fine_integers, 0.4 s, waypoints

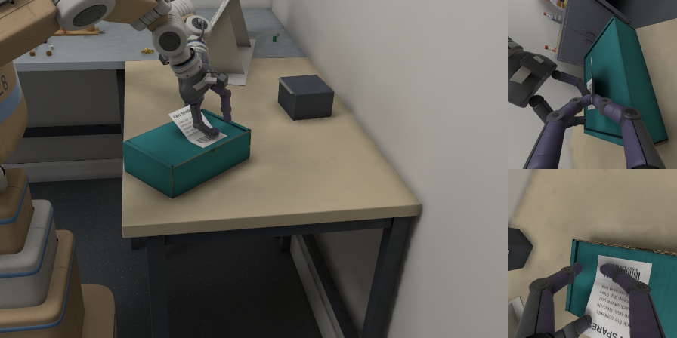R 538 -42 92, 44 12 -89, -64 -65 -40, 26, tips 0 -23 146, 0 19 145. L 490 9 110, -7 -91 -40, -33 40 -85, 0, tips 0 5 145, 0 -5 146. Base. Camera 408 -1116 636, 16 84 -52, 99 -16 5
53837,-4205,9158,-25637,11178,-5272,2602,0,-2331,14601,0,1931,14481,48989,947,11014,3547,-24207,15536,0,0,530,14473,0,-544,14577,0,0,0

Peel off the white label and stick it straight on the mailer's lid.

52110,-5617,9788,-25563,11277,-5303,2986,0,-2342,14601,0,2337,14670,48952,981,10965,3547,-24198,15530,0,0,-1197,13542,0,2339,12688,-27,-29,-1
